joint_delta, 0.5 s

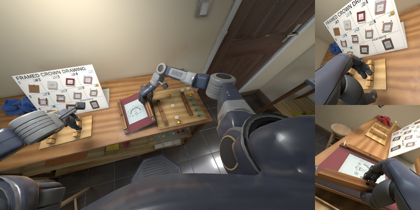R joints 22 70 -94 53 123 -70 -72, 500 -33 882, -24 9 -97, -7 99 11, 13, tips 14 33 124, 24 61 125, 6 61 124, -10 43 55, -22 42 51. L joints 83 95 -102 135 47 -76 91, 373 310 1000, 0 0 -100, -87 -50 0, 35, tips 15 -22 124, 24 -71 125, 7 -72 125, -10 -40 66, -21 -39 60. Torso joints 619. Base. Head -13 57. Camera 102 -15 1467, 52 -12 -84, -22 -97 0

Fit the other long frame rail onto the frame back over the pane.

R480500508461514466495487t504511497i499494498m500499500r500499501l500500500 L501500500501500500500501t500500500i500500500m500499500l500500499 B500500500 E500500
